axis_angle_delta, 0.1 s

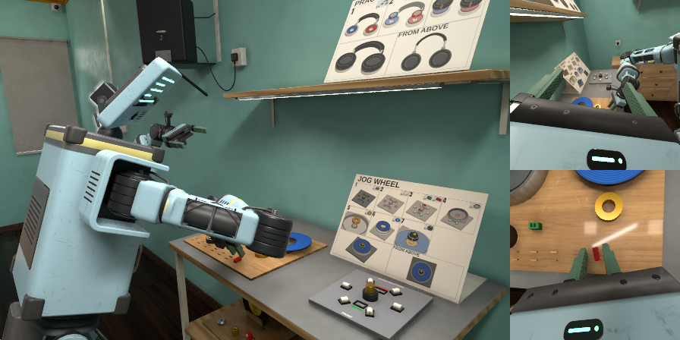R 405 -144 43, 52 12 -85, 22 -98 0, 28. L 409 103 418, 19 -98 -7, -92 -15 -36, 110. Base. Camera -220 -1069 538, 60 78 -19, 78 -62 -5

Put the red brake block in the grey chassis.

right position: 0.0 0.0 -1.0; rotation: 0.85 0.00 0.53 0.1
left rotation: 0.12 -0.98 0.16 0.1
base: 0.0 0.0 0.0
